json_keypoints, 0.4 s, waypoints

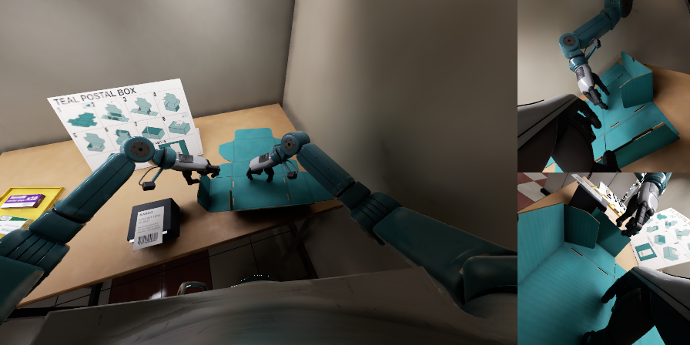R 494 -50 857, 2 0 -100, 24 97 0, 33, tips 15 14 124, 15 81 125, 6 43 74. L 470 142 913, 3 -13 -99, -21 97 -14, 25, tips 16 -20 105, 16 -76 107, 6 -44 74. Base. Head -6 54. Camera 117 -7 1416, 59 -6 -81, -10 -99 0
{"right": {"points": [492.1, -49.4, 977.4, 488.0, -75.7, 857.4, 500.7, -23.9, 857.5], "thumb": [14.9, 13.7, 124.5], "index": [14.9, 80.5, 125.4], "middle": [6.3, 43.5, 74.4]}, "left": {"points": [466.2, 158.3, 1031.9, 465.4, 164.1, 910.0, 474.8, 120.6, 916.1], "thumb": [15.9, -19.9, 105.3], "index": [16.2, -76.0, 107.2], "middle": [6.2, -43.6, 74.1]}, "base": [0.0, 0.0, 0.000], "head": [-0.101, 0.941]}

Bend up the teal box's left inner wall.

{"right": {"points": [489.4, -51.0, 956.3, 484.5, -71.1, 836.5, 493.8, -34.0, 836.0], "thumb": [21.9, 20.2, 124.4], "index": [16.2, 80.5, 125.6], "middle": [6.3, 43.5, 74.7]}, "left": {"points": [467.7, 112.6, 1018.2, 465.8, 118.4, 896.1, 475.6, 72.9, 902.8], "thumb": [15.6, -17.3, 105.6], "index": [16.1, -75.5, 107.6], "middle": [6.2, -43.2, 74.2]}, "base": [0.0, 0.1, 0.000]}
